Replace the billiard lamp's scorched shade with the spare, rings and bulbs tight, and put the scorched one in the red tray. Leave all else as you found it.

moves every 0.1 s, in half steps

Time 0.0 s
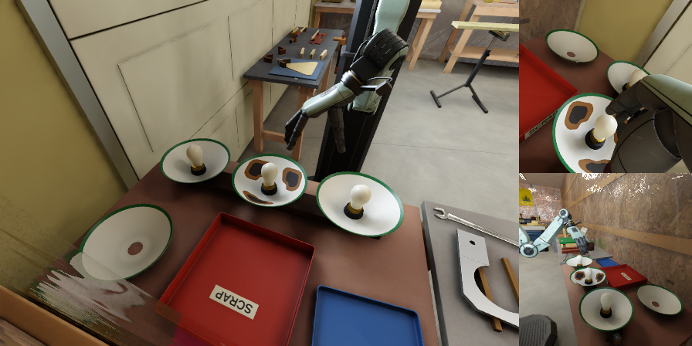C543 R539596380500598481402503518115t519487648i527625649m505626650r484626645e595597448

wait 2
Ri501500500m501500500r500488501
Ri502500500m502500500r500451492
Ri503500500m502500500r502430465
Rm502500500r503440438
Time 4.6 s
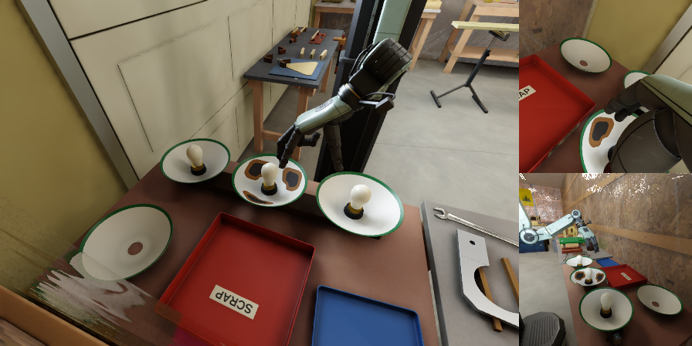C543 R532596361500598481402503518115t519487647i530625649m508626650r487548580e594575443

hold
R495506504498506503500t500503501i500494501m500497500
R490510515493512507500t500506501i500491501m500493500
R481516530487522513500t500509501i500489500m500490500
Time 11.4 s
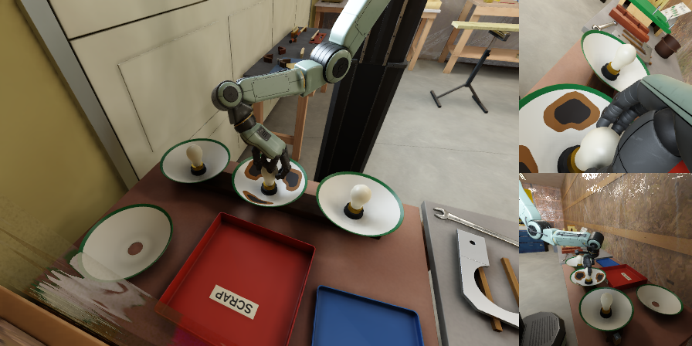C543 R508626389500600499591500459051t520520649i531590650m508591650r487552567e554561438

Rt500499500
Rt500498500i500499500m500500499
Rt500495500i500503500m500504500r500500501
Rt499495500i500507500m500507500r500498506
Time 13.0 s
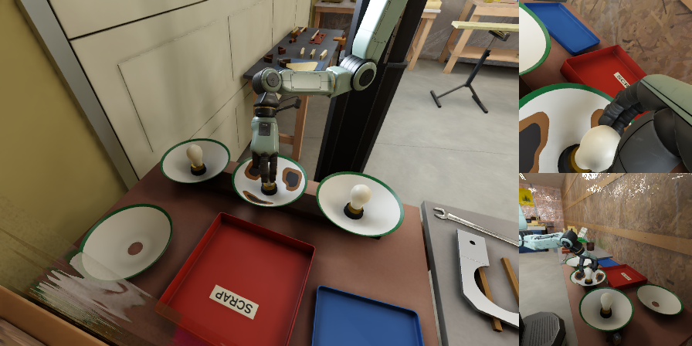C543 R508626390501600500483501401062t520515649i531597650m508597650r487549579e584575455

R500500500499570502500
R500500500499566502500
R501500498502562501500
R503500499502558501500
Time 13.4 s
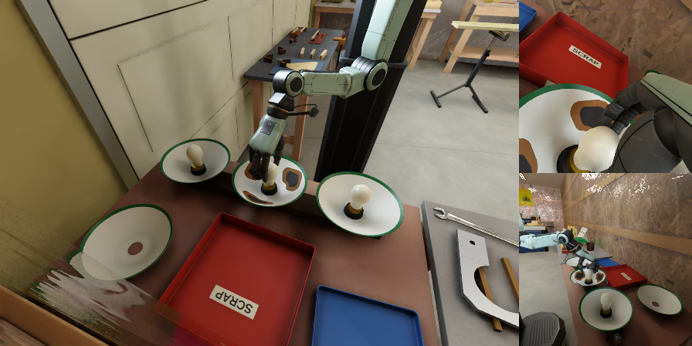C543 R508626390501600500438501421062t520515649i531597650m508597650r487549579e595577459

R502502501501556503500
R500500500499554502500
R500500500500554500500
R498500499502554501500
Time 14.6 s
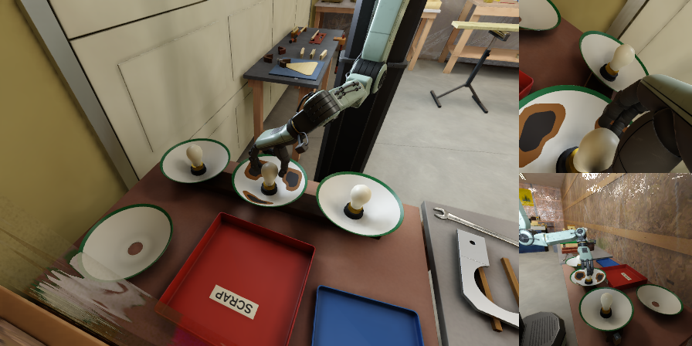C543 R508626389500600500414500551062t520515649i531597650m508597650r487549579e591575448

R500502500501584498500m500499500
R500500500501582498500t500504500i500496500m500496500
R501498498501572498500t500505500i500495500m500494500
R500498500501548498500i500495500m500494500
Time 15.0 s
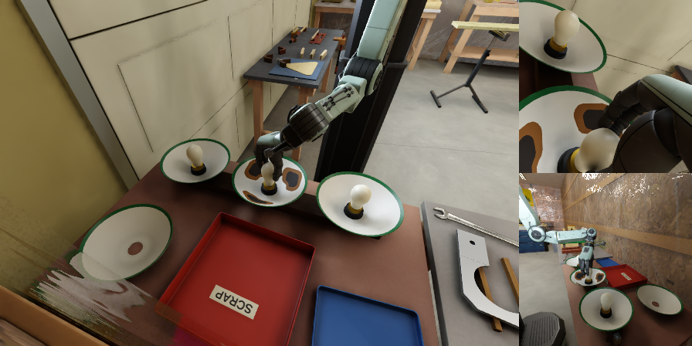C543 R508626389499600500455499589055t520518649i531593650m508592650r487549579e580570433

R500500500499522497500t499504500i500495500m500494500
Rt500499500i500495500m500494500
Ri500495500m500499499
R500500500501498498500t500504500i500498500m500497499
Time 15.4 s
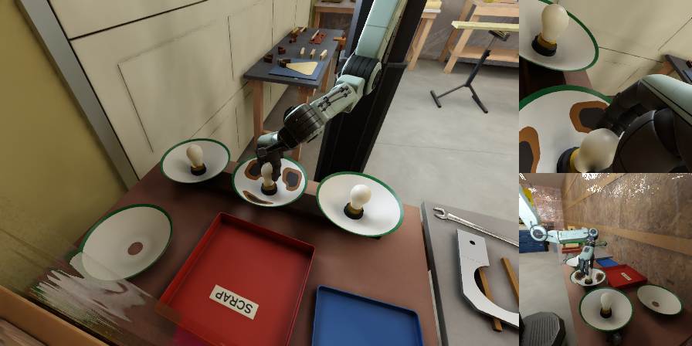C543 R508626390500600500460500591052t520517649i531588650m508589650r487549579e577568431

R501500498501482498500t500514498i500496499m500494498r500500498
R501500498500456500500t501522496i499493498m500491497r500500496
R502500501500434500500t501522496i499491498m500489497
R502500501499420502500i499490498m500488497r500500497
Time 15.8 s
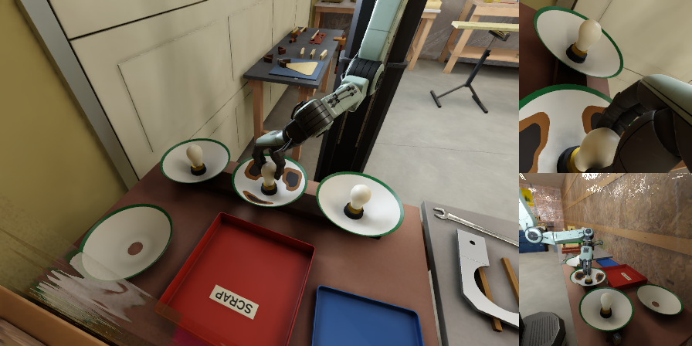C543 R508626389501600500428500570049t520521648i531588650m508589650r487549575e583572437

R501500503499416502500r500500497
R501498503500418500500r500500497
R502500501500424500500t500521496r500500497
R502500501497428501500r500501497
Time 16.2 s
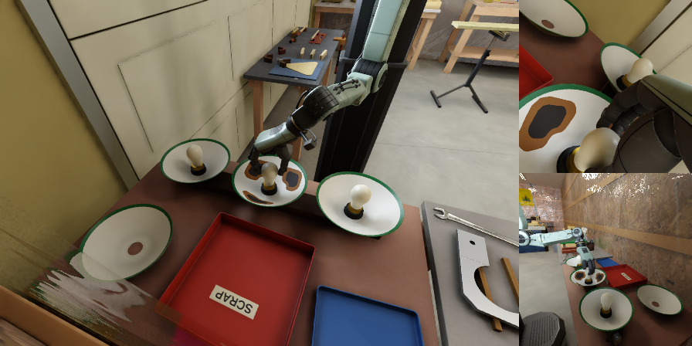C543 R508626389501600501401501516048t521521649i531588650m508589650r487549572e593576452

R501498503497432501500
R501500503497436501500r500501497
R501500503499440502500
R501500503500444500500
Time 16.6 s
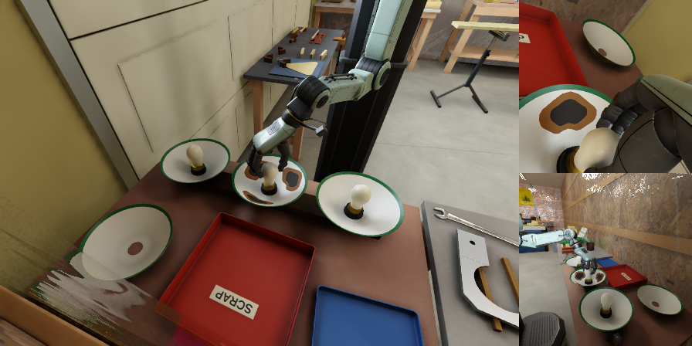C543 R508626389500600501405500468048t521521649i531588650m508589650r487550568e599577460

R501500503498446499500t499521496r499502499
R501498503498446499500
R501500503498446499500
R501500503498446499500
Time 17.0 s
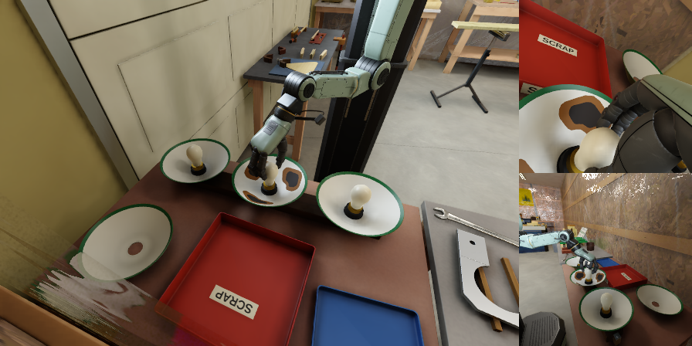C543 R508626389500600501426500433048t521521649i531588650m508589650r486552568e599577461

R501500503498444499500
R501500503498442499500
R501500503498440499500
R501500503499436497500
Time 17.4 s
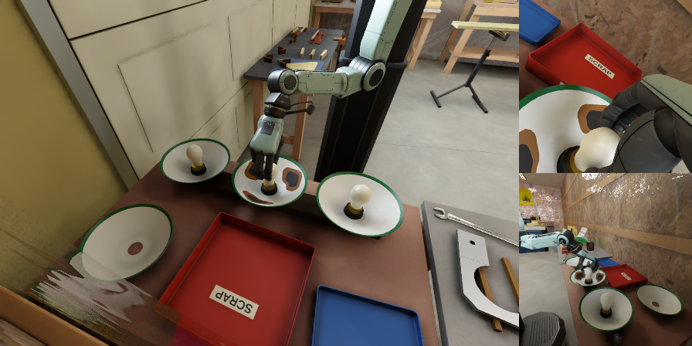C543 R508626389500600500463500407048t520521648i531588650m508589650r486552568e593577459

R499500502501432498500
R498500503501428498500
R498498503499422497500
R499500502499416497500
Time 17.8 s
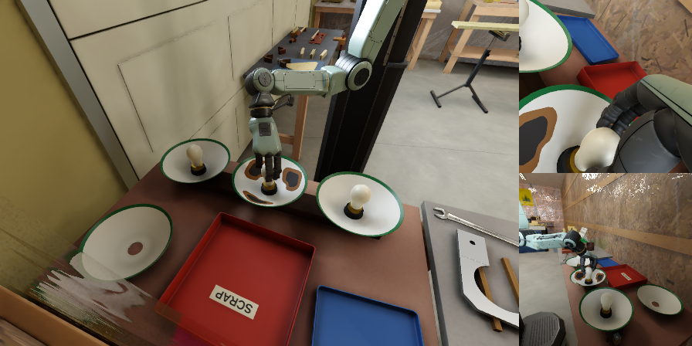C543 R509626389499600500520500402048t520521648i531588650m508589650r486552568e579574453

R498500503499412497500
R498500503501408498500
R499498502501408498500t499515498i499492499m500491498
R499498502502420497500t500505500i500497500m500497500
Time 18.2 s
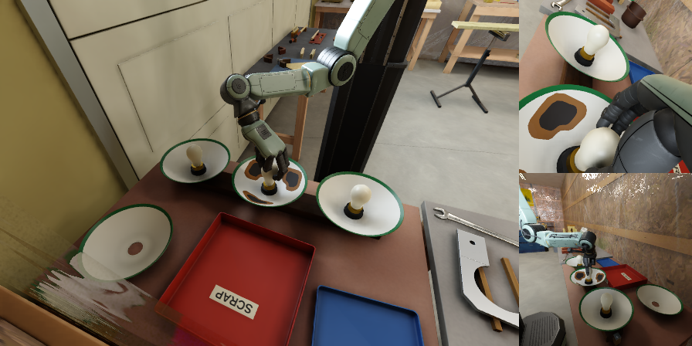C543 R509626389499600499577500436049t520521649i531589650m508589650r486552568e561566444

R499498502502434497500t500499500i500501500m500500501
R499498502501460498500m500501500
Rt500499500i500501500
Rt500499500m500500499
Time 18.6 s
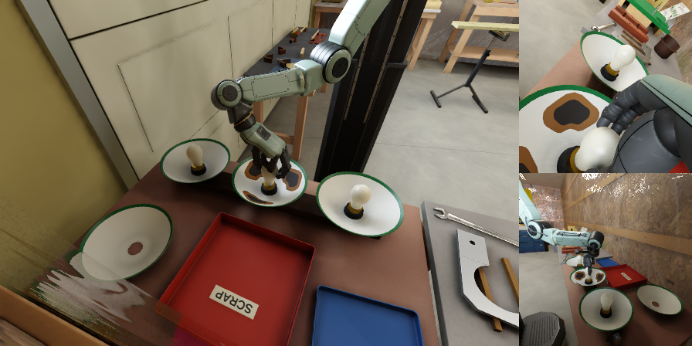C543 R508625389500600500590500457053t520519649i531591650m508591651r486552568e554561438

Rt500497500i500502500m500502499
Rt500495500i500506500m500506499r500498503
R500500500500506500500t500497500i499505500m500507499r501497507
R500500500500530500500m500504500r501497508
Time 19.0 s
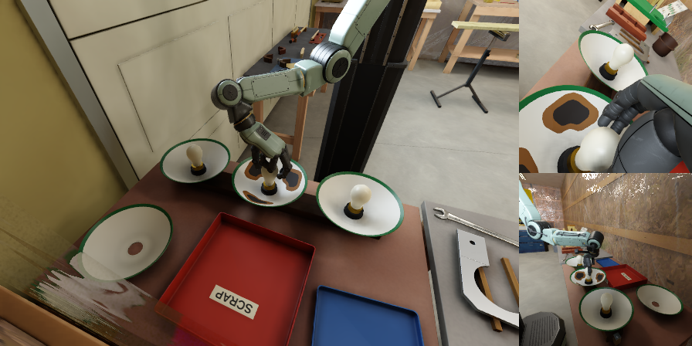C543 R508625389500600500588500452062t520516649i531596650m508598649r486549573e554561439

R500502500500558500500t499500500m500501500r500499507
R501500503500576500500m500499500r500499505
R502500501500586500500
R502500501500590500500r500500502
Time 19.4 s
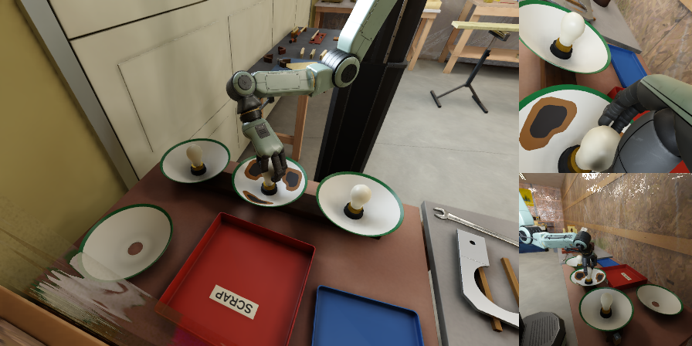C543 R508626390501600501546500411062t519515649i530596650m508597650r487548579e566569447

R501500498499590502500
R501500498499586502500
R502500501499580502500
R500500500501574503500
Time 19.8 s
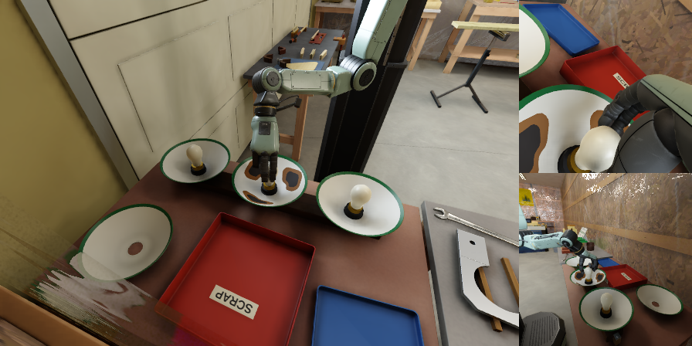C543 R508625390501600500483501401062t519515649i530596650m508597650r486549579e584575455

R500500500501570503500
R500500500499566502500
R501500498499560502500
R501500498502556501500
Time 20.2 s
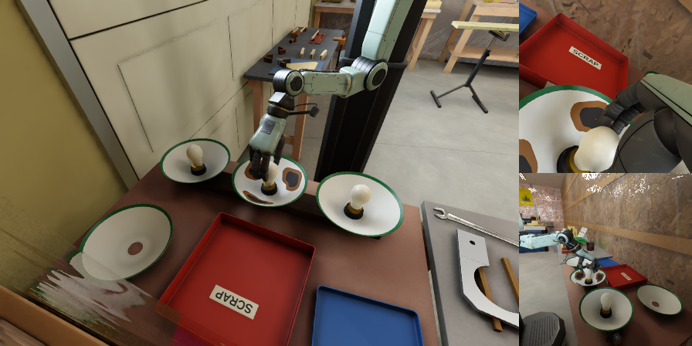C543 R508625389501600500439501421062t519515649i530596650m508597650r486549579e595577460

R500502500502556501500
R500500500501554503500
R500500500501554503500
R501500498500554500500
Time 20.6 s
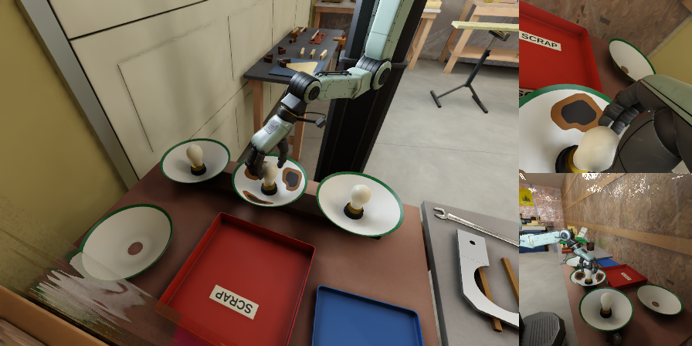C543 R508625390500600500411500453062t519515649i530596650m508597650r486549579e599577461

R501500498500554500500
R498500499500556500500
R500500500500558500500
R500500500502562501500
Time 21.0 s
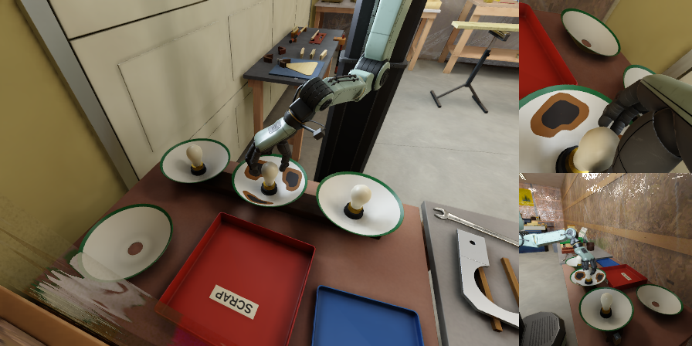C543 R508626390500600500400500496062t519515649i530596650m508597650r486549580e598577459

R501500498503566499500
R499500497501570498500
R498500499500574500500
R500500500501580498500
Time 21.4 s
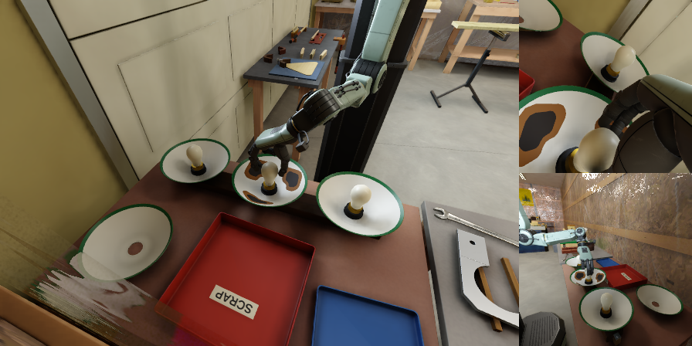C543 R508625390500600499413500549062t519516649i530596650m508597650r486549580e591575448

R501500498501584498500
R501500498501582498500t500504500i500497500m500497500
R501500498501572498500t500505500i500495500m500495500
R500500500502550497500t500505500i500495500
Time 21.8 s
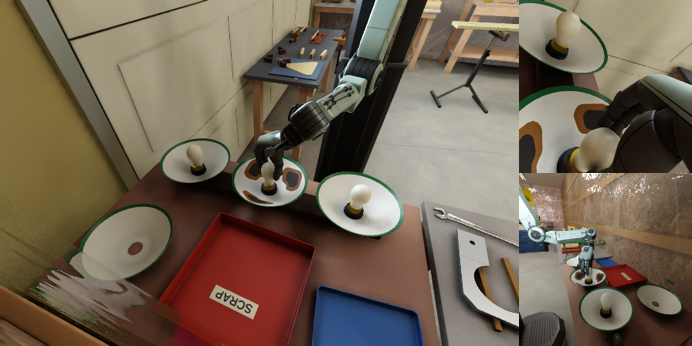C543 R508625389499600500454500589055t519519649i530593650m508594650r486549580e580570434

R499500502502524497500t500504500i500495500m500495500
Rt501499500i500495500m500496500
Rt501499500i500495500m500496500
R500500500i501500500m500496500
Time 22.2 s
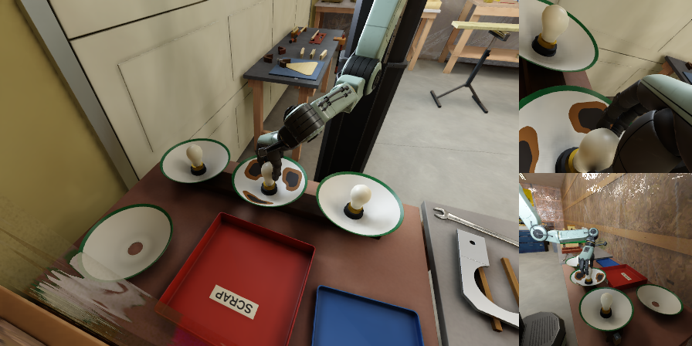C543 R508625390500600501459500591052t519517649i531588650m508589650r486549580e577568431

R501500498500484500500i500501500m500496500
R499500497500460500500t500502500i500498500m501500500
R500500500498436499500t501510499i499494499m500497499r500500499
R502500501497422501500t501517498i499490498m500493498r500500496
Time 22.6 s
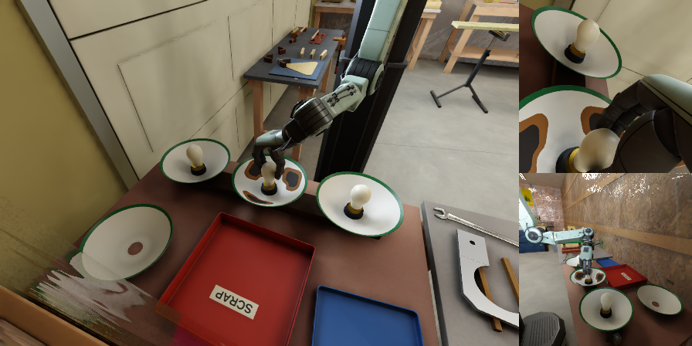C543 R508625389501600500429501571050t520519649i531588650m508589650r486549579e583572437

R502500501499416502500t501522497i499489498m500490497
R500500500500416500500r500500496
R502500501499420502500t501521496i499488498m500489497r500500497
R502500501499428502500r500500497
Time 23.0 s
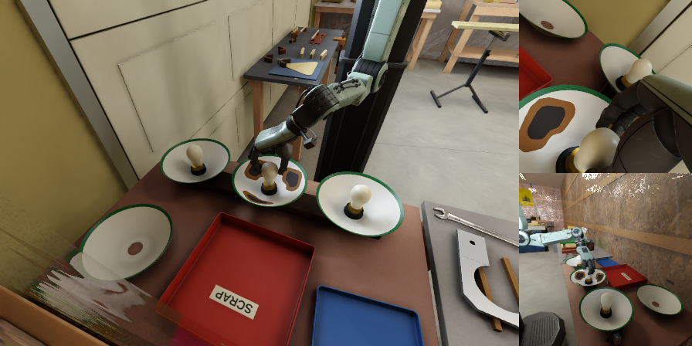C543 R508625389500600501401500516048t520520649i532588650m508588649r486549574e593576452

R502500501497434501500r500501497
R502500501497438501500
R502500501499440502500t500521496r500501497
R502500501500442500500
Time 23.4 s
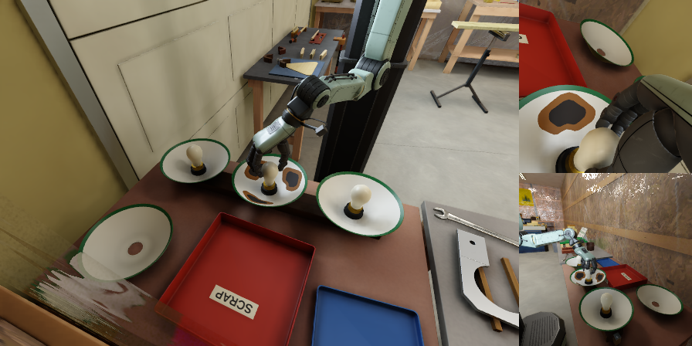C543 R508625389500600501405500469048t520520649i532588650m508588650r486550570e599577460

R501500503498444499500r500501497
R501500503498446499500
R501500503498448499500
R501500503498446499500r500501499
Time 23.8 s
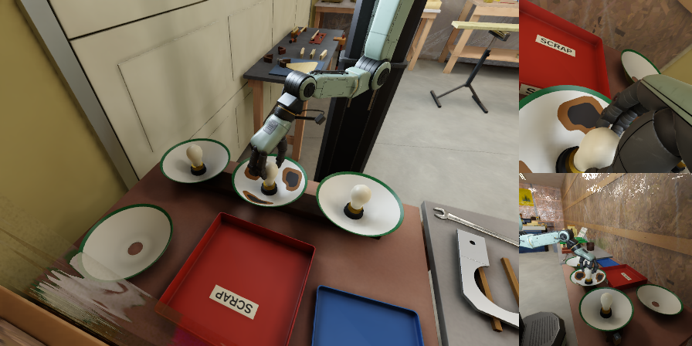C543 R508625389500600500425500433048t520520649i532588650m508588650r486551568e599577461

R501500503498444499500
R501500503500442500500
R501500503501440498500
R501500503499436497500
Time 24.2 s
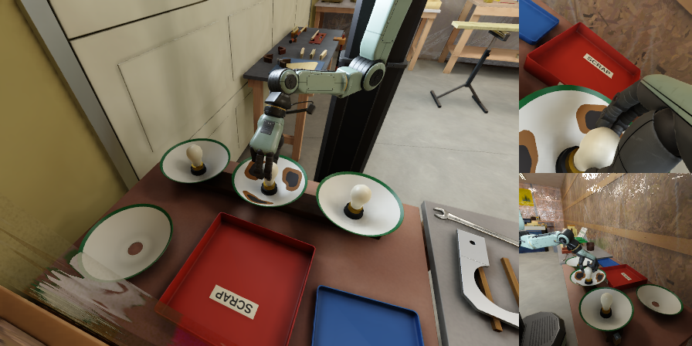C543 R508625389499600500462500407048t520521649i532588650m508588650r486552568e593577459

R501500503499432497500
R501500503499424497500
R501500503499418497500
R500500504501414498500
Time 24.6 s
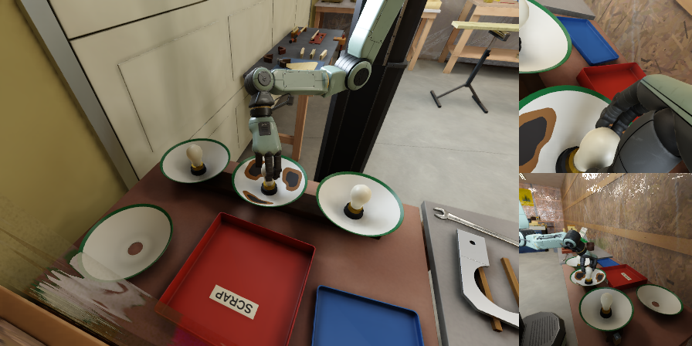C543 R508625389499600500520500402048t520521648i532588650m508588650r486552568e578574453

R498500503501412498500
R498500503501410498500
R498498503501412498500t500513498i498492498m500492498
R498498503502422497500t500503500i500498500m500498500
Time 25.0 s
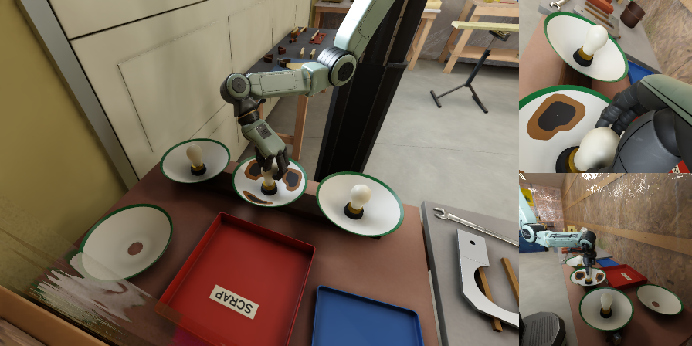C543 R508625389499600499577500436049t520521648i531589650m508589650r486552568e561566444

R499498502502438497500t500499500i500501500m500501500
R499498502501466498500
Rt500499500
Rt500499500i500500499m500500499
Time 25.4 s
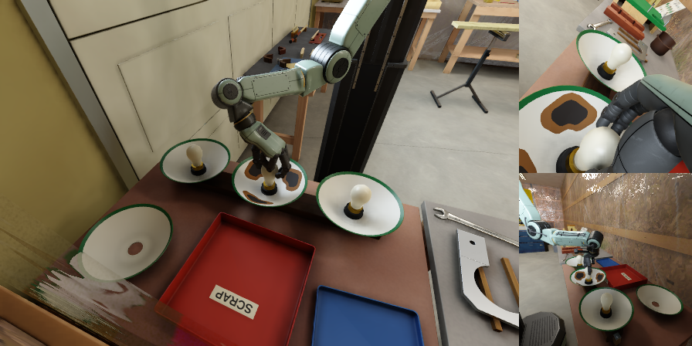C543 R508625389500600499589500454053t520519649i532591650m508591650r486552568e555562439

Rt500496500i500503500m500503500
Rt500495500i499508500m500507500r500498504
R500500500501512498500t500497500m500507500r500499506
R500500500500538500500i499503500m500503500r500499506
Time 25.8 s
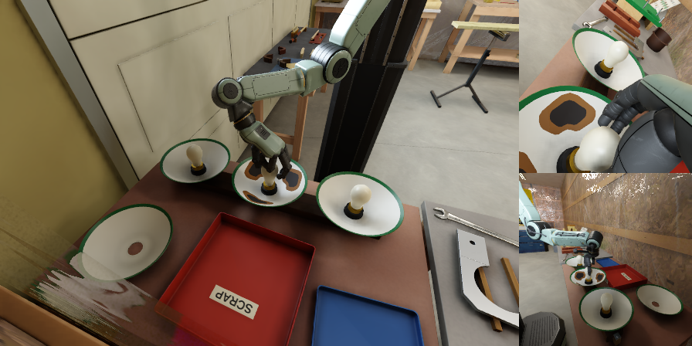C543 R508625389501600500585500447064t520515649i531598650m508598650r486550572e555562439

R502500501500562500500r500499507
R502500501500580500500r500499506
R502500501500588500500i500499500m500499500r500499505
R502500501500590500500
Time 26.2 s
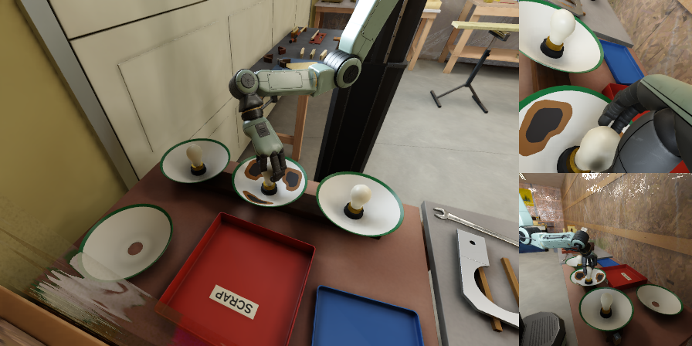C543 R508625389501600500539500408063t520515649i531597650m508597650r486549579e568570448

R500500500499588502500
R500500500501584503500
R503500499499580502500
R502500501499574502500
